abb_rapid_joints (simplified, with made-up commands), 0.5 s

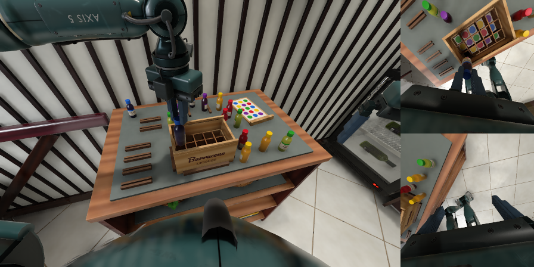R joints 135 77 -113 122 -71 103 -110, 335 -336 231, 0 0 -100, -43 -90 0, 110. L joints 114 31 -96 106 -68 91 -131, 403 86 224, 0 0 -100, -43 -90 0, 18. Torso joints 386. Base. Head 5 45. Camera 110 7 466, 70 6 -71, 9 -100 0
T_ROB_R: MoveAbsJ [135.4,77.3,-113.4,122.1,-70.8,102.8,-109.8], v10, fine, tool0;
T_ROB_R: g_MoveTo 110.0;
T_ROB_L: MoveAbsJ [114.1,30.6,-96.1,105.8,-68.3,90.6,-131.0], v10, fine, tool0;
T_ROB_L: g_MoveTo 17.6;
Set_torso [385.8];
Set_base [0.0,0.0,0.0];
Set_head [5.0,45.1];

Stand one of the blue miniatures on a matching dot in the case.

T_ROB_L: MoveAbsJ [111.1,31.4,-97.4,108.0,-71.5,87.6,-130.5], v40, fine, tool0;
T_ROB_L: g_MoveTo 0.0;
Set_base [-0.1,0.1,0.0];
Set_head [4.9,45.1];
